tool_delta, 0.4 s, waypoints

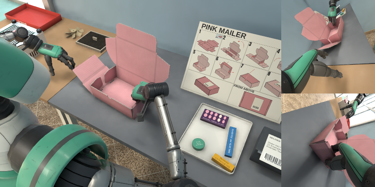R -13 743 664, 28 89 35, -82 4 57, 8, tips 15 46 123, 24 70 124, 6 68 123, -10 43 56, -22 42 51. L -410 716 869, 14 99 -1, -99 14 7, 80, tips 40 -9 126, 24 -106 124, 6 -101 124, -11 -44 78, -27 -44 77. Base. Camera 783, -4 72 69, 100 5 0

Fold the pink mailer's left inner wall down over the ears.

R501500502500500500492t504525487i499491499m500489497r500500501l500500500 L498496501501501502515t474515498i501505501m500499501r501504488l506505484 B499500499
